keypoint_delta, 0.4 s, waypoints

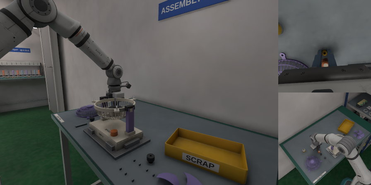R -129 256 716, 0 100 -1, 68 0 -74, 15. Base. Camera 275, 0 19 98, 100 -1 0

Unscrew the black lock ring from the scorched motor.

R500493500494501509506501492
